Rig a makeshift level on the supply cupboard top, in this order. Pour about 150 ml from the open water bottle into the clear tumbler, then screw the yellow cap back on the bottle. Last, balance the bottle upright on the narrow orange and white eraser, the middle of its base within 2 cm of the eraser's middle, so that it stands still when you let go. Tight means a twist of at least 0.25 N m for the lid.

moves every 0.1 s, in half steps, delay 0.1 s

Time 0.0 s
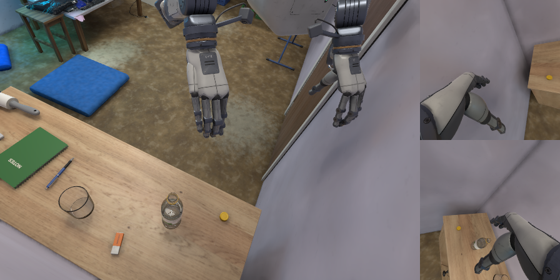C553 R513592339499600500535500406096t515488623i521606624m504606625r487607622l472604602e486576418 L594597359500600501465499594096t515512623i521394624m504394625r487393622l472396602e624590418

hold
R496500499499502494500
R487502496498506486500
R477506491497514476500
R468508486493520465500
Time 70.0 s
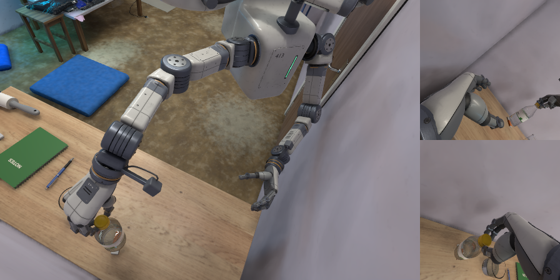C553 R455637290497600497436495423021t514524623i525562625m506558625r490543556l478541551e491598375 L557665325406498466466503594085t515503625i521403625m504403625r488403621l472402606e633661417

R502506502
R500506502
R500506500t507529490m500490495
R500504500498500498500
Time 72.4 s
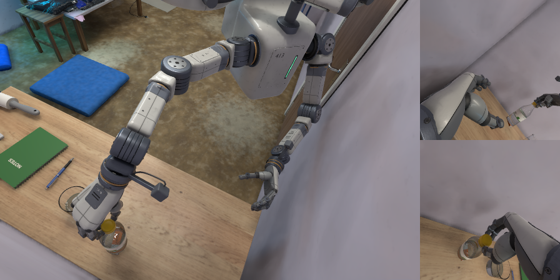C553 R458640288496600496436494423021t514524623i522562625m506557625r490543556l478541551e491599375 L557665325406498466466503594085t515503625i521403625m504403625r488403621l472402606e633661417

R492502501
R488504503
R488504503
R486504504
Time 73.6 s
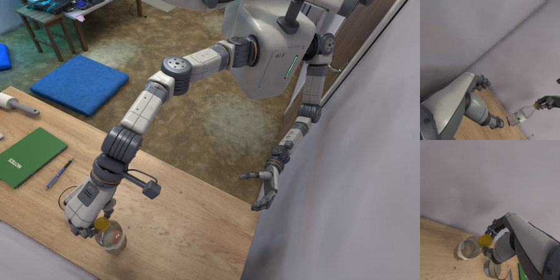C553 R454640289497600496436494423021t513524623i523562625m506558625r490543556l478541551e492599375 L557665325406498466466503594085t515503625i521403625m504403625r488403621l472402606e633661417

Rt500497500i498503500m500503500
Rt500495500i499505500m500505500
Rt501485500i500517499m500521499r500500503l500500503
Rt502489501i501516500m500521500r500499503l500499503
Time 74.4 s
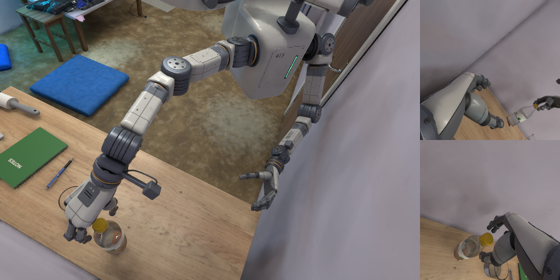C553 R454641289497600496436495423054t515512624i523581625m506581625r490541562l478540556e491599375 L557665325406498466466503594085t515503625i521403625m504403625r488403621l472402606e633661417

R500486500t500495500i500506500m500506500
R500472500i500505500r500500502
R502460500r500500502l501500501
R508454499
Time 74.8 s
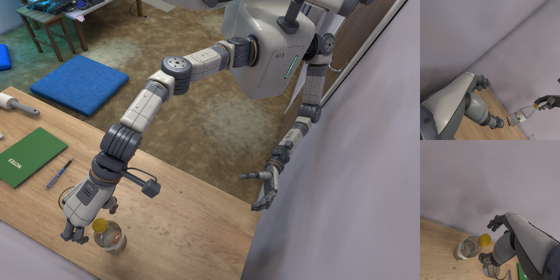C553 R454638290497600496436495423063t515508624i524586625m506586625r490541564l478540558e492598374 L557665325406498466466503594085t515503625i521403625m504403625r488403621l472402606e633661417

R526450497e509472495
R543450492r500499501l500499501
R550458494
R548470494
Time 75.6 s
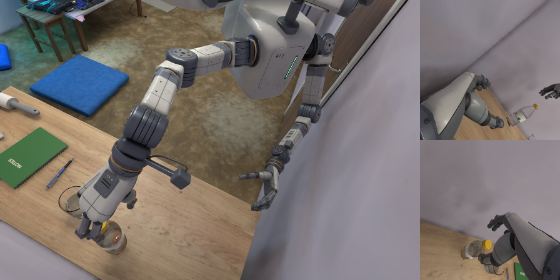C553 R467622287497600496436495423064t515507624i524586625m506587625r490540566l478539560e495591373 L557665325406498466466503594085t515503625i521403625m504403625r488403621l472402606e633661417

hold
R500500500
hold
hold
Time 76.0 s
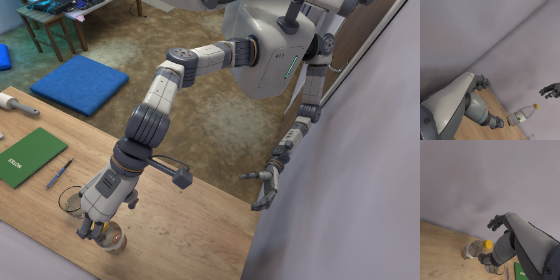C553 R468622287497600496436495423064t515507624i524586625m506587625r490540566l478539560e495591373 L557665325406498466466503594085t515503625i521403625m504403625r488403621l472402606e633661417

hold
hold
hold
hold
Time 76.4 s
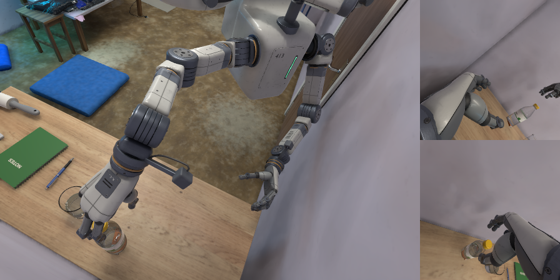C553 R468622287497600496436495423064t515507624i524586625m506587625r490540566l478539560e495591373 L557665325406498466466503594085t515503625i521403625m504403625r488403621l472402606e633661417

hold
hold
hold
hold
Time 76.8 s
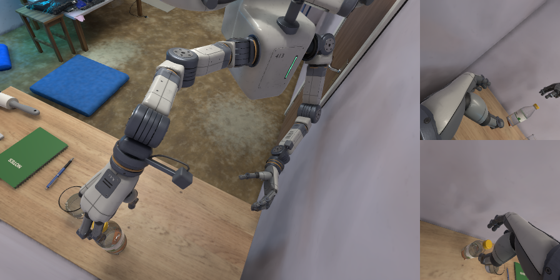C553 R468622287497600496436495423064t515507624i524586625m506587625r490540566l478539560e495591373 L557665325406498466466503594085t515503625i521403625m504403625r488403621l472402606e633661417

hold
hold
hold
hold
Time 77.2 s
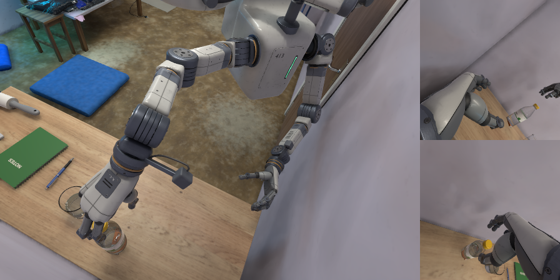C553 R468622287497600496436495423064t515507624i524586625m506587625r490540566l478539560e495591373 L557665325406498466466503594085t515503625i521403625m504403625r488403621l472402606e633661417

done
